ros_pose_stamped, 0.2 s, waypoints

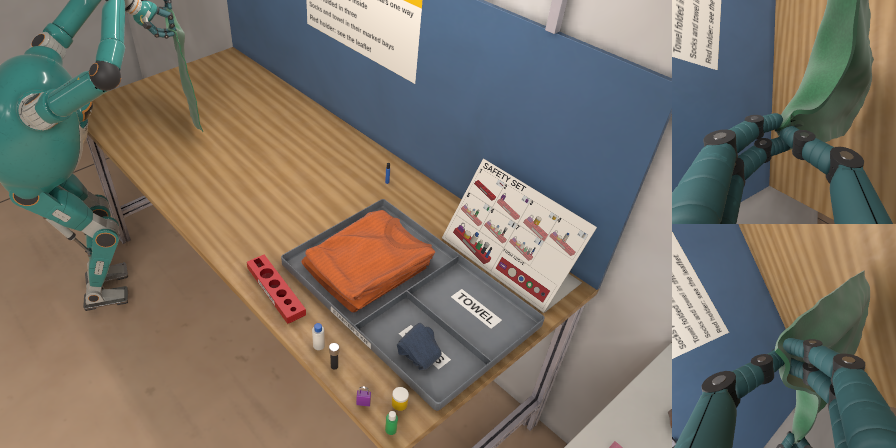R 541 -85 482, 68 17 -71, -73 9 -68, 0, tips 0 -6 143, 12 7 145, -12 7 145. L 541 99 485, 69 -13 -71, -71 -28 -64, 0, tips 0 5 143, 12 -9 146, -12 0 143. Base. Camera 496 -2279 1488, 21 71 -68, 96 -29 -1
right_pose: {position: {x: 0.5411, y: -0.0853, z: 0.4818}, orientation: {x: -0.645, y: 0.662, z: -0.194, w: 0.328}}
right_gripper: {position: 0.0000}
right_thumb: {thumb_x: 0.0000, thumb_y: -0.0061, thumb_z: 0.1429}
right_index: {index_x: 0.0115, index_y: 0.0074, index_z: 0.1446}
right_middle: {middle_x: -0.0115, middle_y: 0.0069, middle_z: 0.1447}
left_pose: {position: {x: 0.5406, y: 0.0985, z: 0.4850}, orientation: {x: -0.725, y: 0.574, z: -0.336, w: 0.178}}
left_gripper: {position: 0.0000}
left_thumb: {thumb_x: 0.0000, thumb_y: 0.0048, thumb_z: 0.1432}
left_index: {index_x: 0.0115, index_y: -0.0092, index_z: 0.1464}
left_middle: {middle_x: -0.0115, middle_y: 0.0001, middle_z: 0.1426}
base: {forward: 0.0000, left: 0.0000, turn_left: 0.000}

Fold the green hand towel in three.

right_pose: {position: {x: 0.5414, y: -0.0850, z: 0.4828}, orientation: {x: -0.643, y: 0.665, z: -0.192, w: 0.329}}
right_thumb: {thumb_x: 0.0000, thumb_y: 0.0089, thumb_z: 0.1346}
right_index: {index_x: 0.0115, index_y: -0.0049, index_z: 0.1387}
right_middle: {middle_x: -0.0115, middle_y: -0.0056, middle_z: 0.1391}
left_pose: {position: {x: 0.5404, y: 0.0983, z: 0.4854}, orientation: {x: -0.726, y: 0.573, z: -0.336, w: 0.176}}
left_thumb: {thumb_x: 0.0000, thumb_y: -0.0110, thumb_z: 0.1340}
left_index: {index_x: 0.0115, index_y: 0.0087, index_z: 0.1380}
left_middle: {middle_x: -0.0115, middle_y: 0.0057, middle_z: 0.1391}
base: {forward: -0.0099, left: -0.0385, turn_left: 0.022}
